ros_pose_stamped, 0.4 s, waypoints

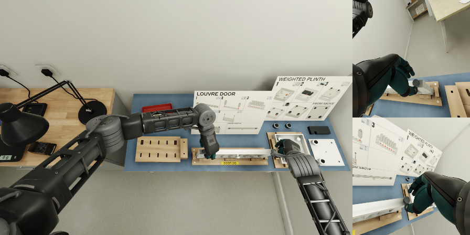R 482 -414 989, 0 -1 -100, 93 -37 1, 32, tips 15 23 124, 23 70 125, 6 70 125, -10 40 65. L 391 -78 992, 1 1 -100, 75 66 1, 32, tips 14 -23 124, 23 -70 126, 6 -71 125, -10 -40 65. Base. Head 16 67. Camera 216 16 1733, 38 10 -92, 27 -96 0
right_pose: {position: {x: 0.4821, y: -0.4137, z: 0.9894}, orientation: {x: 0.829, y: 0.559, z: -0.003, w: 0.005}}
right_gripper: {position: 0.0322}
right_thumb: {thumb_x: 0.0150, thumb_y: 0.0230, thumb_z: 0.1242}
right_index: {index_x: 0.0233, index_y: 0.0702, index_z: 0.1249}
right_middle: {middle_x: 0.0061, middle_y: 0.0704, middle_z: 0.1249}
right_ring: {ring_x: -0.0098, ring_y: 0.0401, ring_z: 0.0651}
left_pose: {position: {x: 0.3914, y: -0.0777, z: 0.9918}, orientation: {x: -0.411, y: -0.911, z: -0.008, w: 0.000}}
left_gripper: {position: 0.0322}
left_thumb: {thumb_x: 0.0142, thumb_y: -0.0230, thumb_z: 0.1238}
left_index: {index_x: 0.0234, index_y: -0.0699, index_z: 0.1256}
left_middle: {middle_x: 0.0065, middle_y: -0.0706, middle_z: 0.1249}
left_ring: {ring_x: -0.0100, ring_y: -0.0402, ring_z: 0.0647}
base: {forward: 0.0000, left: 0.0000, turn_left: 0.000}
head: {pan: 0.272, tilt: 1.170}

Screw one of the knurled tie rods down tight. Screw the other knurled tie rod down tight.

right_pose: {position: {x: 0.4832, y: -0.4139, z: 0.9913}, orientation: {x: 0.607, y: 0.794, z: 0.002, w: 0.005}}
right_gripper: {position: 0.0325}
right_thumb: {thumb_x: 0.0151, thumb_y: 0.0227, thumb_z: 0.1243}
right_middle: {middle_x: 0.0066, middle_y: 0.0708, middle_z: 0.1248}
right_ring: {ring_x: -0.0099, ring_y: 0.0402, ring_z: 0.0654}
left_pose: {position: {x: 0.3906, y: -0.0788, z: 0.9923}, orientation: {x: -0.101, y: -0.995, z: -0.001, w: 0.002}}
left_gripper: {position: 0.0319}
left_thumb: {thumb_x: 0.0152, thumb_y: -0.0233, thumb_z: 0.1248}
left_index: {index_x: 0.0234, index_y: -0.0698, index_z: 0.1256}
left_ring: {ring_x: -0.0100, ring_y: -0.0402, ring_z: 0.0654}
base: {forward: -0.0001, left: 0.0001, turn_left: 0.000}
